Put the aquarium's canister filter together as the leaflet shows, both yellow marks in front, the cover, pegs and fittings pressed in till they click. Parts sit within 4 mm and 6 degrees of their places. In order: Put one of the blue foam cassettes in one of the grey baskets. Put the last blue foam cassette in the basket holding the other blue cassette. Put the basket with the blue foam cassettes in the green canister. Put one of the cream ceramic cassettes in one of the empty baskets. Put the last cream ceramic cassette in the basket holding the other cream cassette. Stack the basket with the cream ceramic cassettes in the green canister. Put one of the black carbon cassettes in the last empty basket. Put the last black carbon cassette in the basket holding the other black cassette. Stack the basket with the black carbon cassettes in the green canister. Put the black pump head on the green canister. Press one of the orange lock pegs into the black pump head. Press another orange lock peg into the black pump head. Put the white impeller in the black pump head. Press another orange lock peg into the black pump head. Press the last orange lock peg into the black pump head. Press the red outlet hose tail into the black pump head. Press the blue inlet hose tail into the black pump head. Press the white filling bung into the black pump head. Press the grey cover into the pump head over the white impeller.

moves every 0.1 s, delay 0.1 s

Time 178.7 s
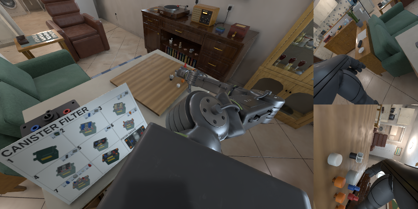C552 R548621413541556572415496552081t513490603i519586605m505588605r491534555l481533549e588575310 L371538231500600500589500455081t513510603i518411604m503410605r489410602l476412586e428497154 E437552

R500499500498502502500t500505501i500496500m501493500l501499501
R500498500495505504500t500511501i500491500m501487500
R501497501491509506500t500514501i500491499m500487500
R501496501488511508500t500513500m500488500
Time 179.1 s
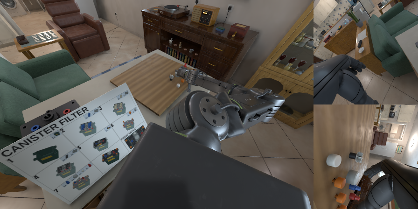C552 R548621413542561567417496556065t513500605i519576606m506578605r491534555l482533550e588573312 L371538231500600500589500455081t513510603i518411604m503410605r489410602l476412586e428497154 E437552

R500496502486513509500t500512500i501493499m500488500
R500496502485514511500t500512500i501489500m500488500e495485518
R500496502486515512500t500502500i500497500m500499500e495488515
R501496501486515513500t500508499i499496500m500498499r500500499l500500499e495491513
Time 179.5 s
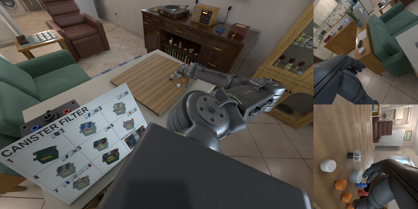C552 R549621414543576548428496569042t513512605i520567605m505565605r491534555l482533550e587567317 L371538231500600500589500455081t513510603i518411604m503410605r489410602l476412586e428497154 E437552

R501496501487515513500t499500500i500498500m500498500r501500500l500501500
R501495501487515513500t500504500i500495500m500495500l500501500
R501496501488515514500t500502500i500495500l500500501
R502496501489515515500t501506500i500497500l500499500
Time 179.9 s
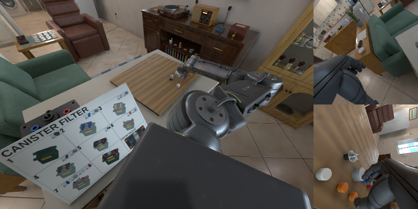C552 R549620414537589528442498581036t513515604i520564605m505563605r492534555l482533550e585564321 L371538231500600500589500455081t513510603i518411604m503410605r489410602l476412586e428497154 E437552

R502496502490515516500t501516497i499493499m500493498r499500498l500500498
R502496501490515516500t500502500i500499500m500499500r499500500l500500499
R502497501491514516500t499496500
R502497501492514517500m500503501l500500501
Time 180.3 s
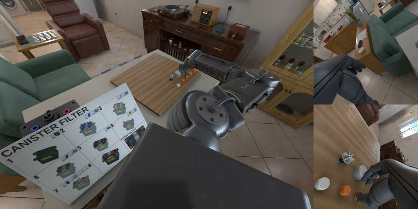C552 R549620414523597512458499591027t513521604i519561605m505560605r491534555l482533549e584564323 L371538231500600500589500455081t513510603i518411604m503410605r489410602l476412586e428497153 E437552

R503497501493514516500e498508500
R503497500494513516500
R503497500495511513500
R502498499497509510500
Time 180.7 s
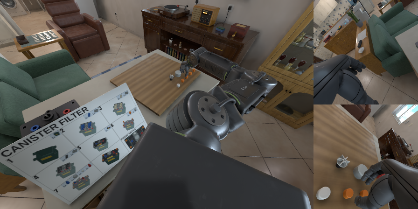C552 R549619414505600502472500596032t512517604i520562605m505561605r491534555l482533550e583567323 L371538231500600500589500455081t513510603i518411604m503410605r489410602l476412586e428497153 E437552

R501498499498505506500
hold
R500499499500501501500
hold
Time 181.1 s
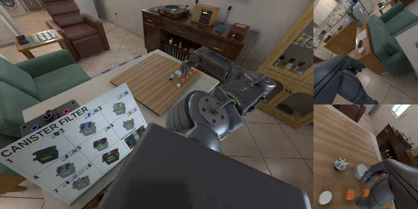C552 R549619414500600500477500597032t512517604i520562605m505561605r491534555l482533550e583567323 L371538231500600500589500455081t513510603i518411604m503410605r489410602l476412586e428497154 E437552

hold
hold
R501509499
R501519499
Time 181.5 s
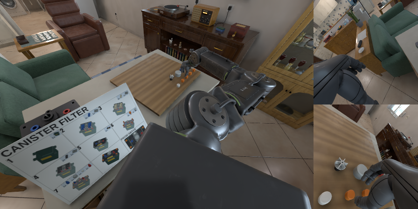C552 R549620414500600500477500597032t512517604i520562605m505561605r491534555l482533550e583567323 L371538231500600500589500455081t513510603i518411604m503410605r489410602l476412586e428497154 E437552

R501529499
R501532499e495511502
R500528499
R500521499
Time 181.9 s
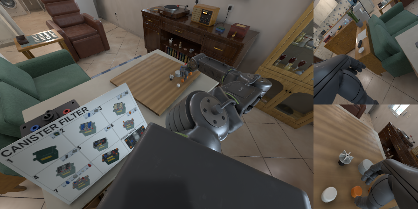C552 R549630414500600500477500597032t512517604i520562605m505561605r491534555l482533550e582570324 L371538231500600500589500455081t513510603i518411604m503410605r489410602l476412586e428497153 E437552

R500512499
hold
hold
hold
